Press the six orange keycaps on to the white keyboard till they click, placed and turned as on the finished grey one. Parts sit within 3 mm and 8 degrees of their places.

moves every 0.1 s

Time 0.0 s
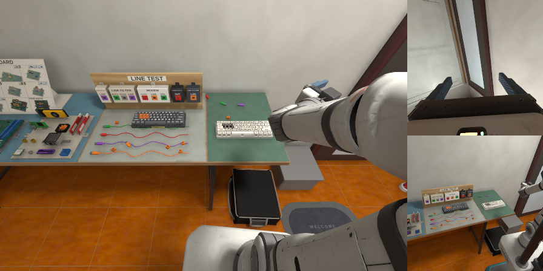C550 R596581353584507553447493585110e539517250

hold
R500502500
R500507500e500508500
R500515500e500516499
R500521500e500521500
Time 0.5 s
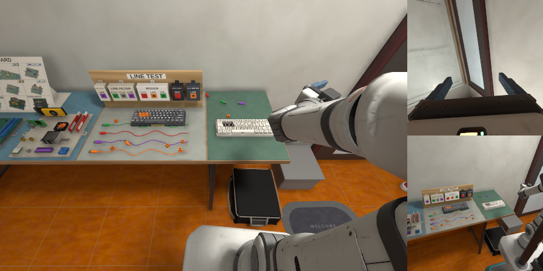C550 R596582353584507553447493585110e539516250

R500525500e500521504
R500525500e500521504
R500522500e500521501
R500521500e500521500
R500520500e500521499
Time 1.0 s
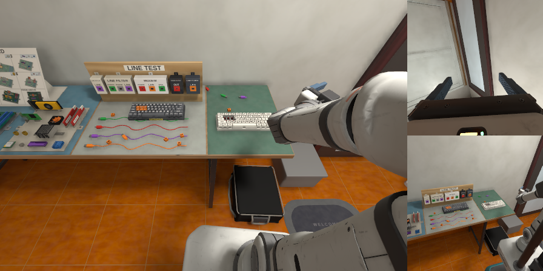C550 R596583353584507553447493585110e539516252

R500520500e500521499
R500521500e500521500
R500520500e500521500
R500519500e500520499
R500515500e500520496
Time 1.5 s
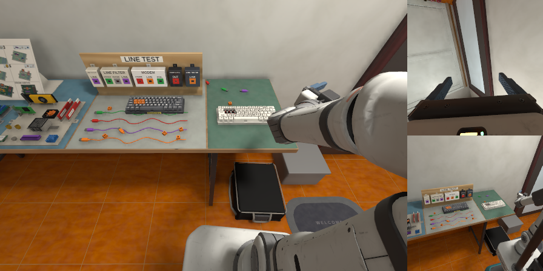C550 R596583353584507553447493585110e539516251

R500509500e499516494
hold
hold
hold
hold
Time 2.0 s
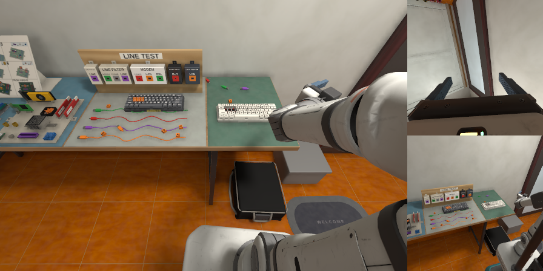C550 R596581353584507553447493585110e539517250

hold
R497502502501501501460
R491505506503503504460
R477511514506507508460
R465516522509511513460
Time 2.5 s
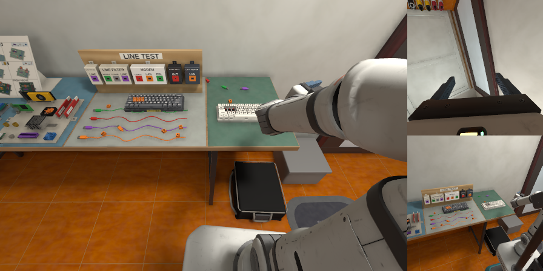C550 R589584357587511547455483588091e540516256

R455520528512513516460
R450521530514515518460
R448521530514516518460
R449521531514516518460
R450521531514515519467
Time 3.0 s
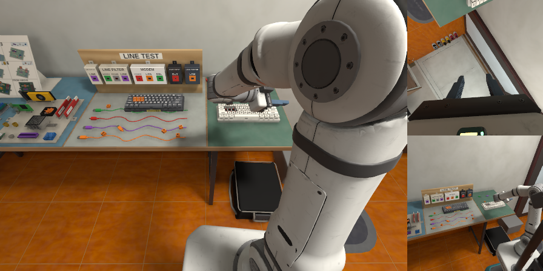C550 R565595371591529528488454588051e533520284

R450520531514515519500
R450519531514516519500
R450520531515516519500
R450520531515515519500
R451519531514515519500
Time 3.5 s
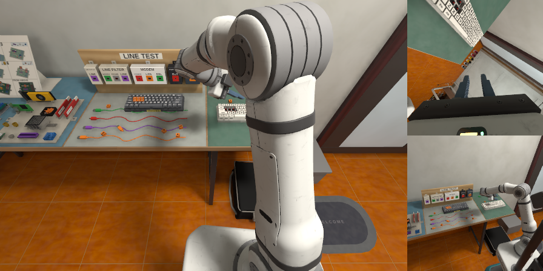C550 R537606388583555513532435569027e521529304

R451519531514515519500
R451520531515515518500
R452519531515516518500
R452519531515516519500
R452519531515515519500
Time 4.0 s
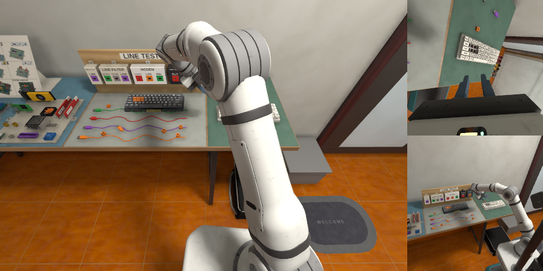C550 R507618405560579509573440533027e511541318

R453519530515515519500
R453519530515515519500
R453519531515516519500
R453519531515516519500
R453520531515515519500
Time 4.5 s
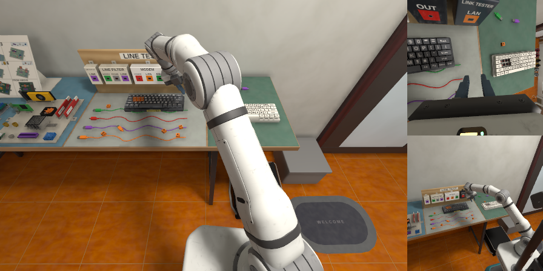C550 R480629421534592518594466494027e503554329

R453519530515515519500
R455518529514515518500
R462516525513513516500
R470513520511510512500
R482507513507506508500
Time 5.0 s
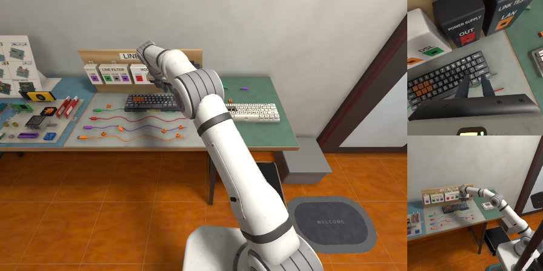C550 R459638434515593533594497467027e497566334

R492503508504503504500
hold
R500499501
hold
hold
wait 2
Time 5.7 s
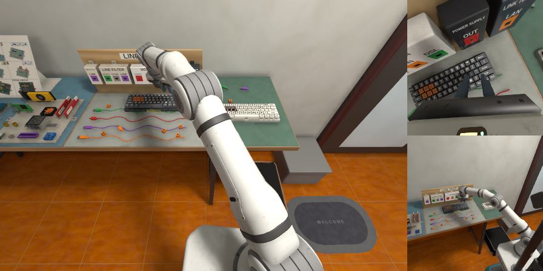C550 R458639435513593535594499466027e496568335

R502500496500497501500
R505500488500493501500
R511500474500484500500
R516501461500475500500
R521509450499469500500
